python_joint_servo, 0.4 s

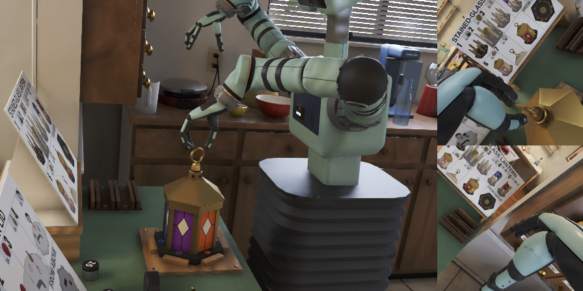R joints 128 96 -74 134 -110 106 -147, 346 -226 448, 0 0 -100, 100 0 0, 81, tips 13 -10 103, 18 89 104, 3 90 105. L joints 103 84 -87 133 93 -74 90, 435 197 279, -2 0 -100, -99 17 2, 24, tips 13 -21 104, 17 -58 105, 4 -58 105. Torso joints 266. Base. Camera 711 1343 649, -26 -92 -30, -97 24 11
right.servo_j([2.237, 1.681, -1.296, 2.331, -1.928, 1.855, -2.562])
right.gripper.move(0.081)
right.move_thumb(0.013, -0.010, 0.103)
right.move_index(0.018, 0.089, 0.104)
right.move_middle(0.003, 0.090, 0.105)
left.servo_j([1.801, 1.474, -1.510, 2.323, 1.619, -1.295, 1.571])
left.gripper.move(0.024)
left.move_thumb(0.013, -0.021, 0.104)
left.move_index(0.017, -0.058, 0.105)
left.move_middle(0.004, -0.058, 0.105)
torso.move(0.266)
base.move(0.000, 0.000, 0.000)

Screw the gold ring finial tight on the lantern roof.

right.servo_j([2.241, 1.682, -1.294, 2.331, -1.926, 1.858, -2.564])
left.servo_j([2.115, 1.166, -1.799, 2.245, 1.954, -1.847, 2.740])
torso.move(0.265)
